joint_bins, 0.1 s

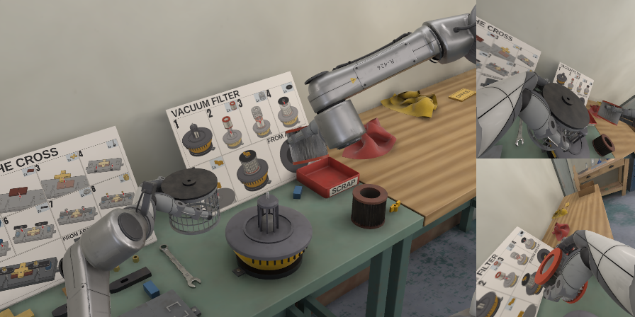R joints 126 42 -105 99 -107 90 10, 677 -94 1119, 83 13 -54, 4 -99 -17, 77, tips 11 4 134, 25 97 136, 6 98 135, -12 98 131. L joints 38 70 -20 94 -63 45 -143, 641 244 1109, 0 -93 -38, -100 0 0, 97, tips 9 10 133, 25 -102 136, 7 -103 136, -12 -101 132. Torso joints 622. Base. Camera -131 652 1677, 72 -49 -49, -59 -81 -5

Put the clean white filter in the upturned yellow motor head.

131 119 125 132 120 131 144 154 128 128 128 128 128 128 128 128 128 128 128 128 128 128 128 128 128 128 128 202 128 128 128 128 128 128 128 128 128 128 128 128 127 128 128 128
